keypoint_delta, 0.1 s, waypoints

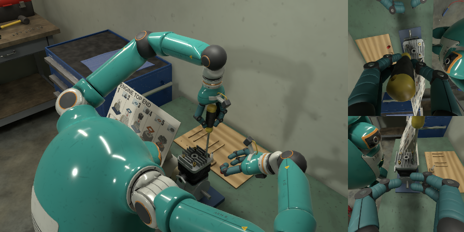R 172 729 729, -59 56 58, 71 1 70, 16, tips 0 -17 129, 12 16 130, -12 16 131. L 118 642 825, 1 100 1, -88 2 -48, 17, tips 0 17 145, 12 -17 146, -12 -17 146. Base. Camera 1017, 0 60 80, 100 0 0

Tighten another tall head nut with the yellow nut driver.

R501501500496499496502500502t500499500i500500500m500500500 L501500500510499511488500488t500478490i500516493m500519493 B501501500
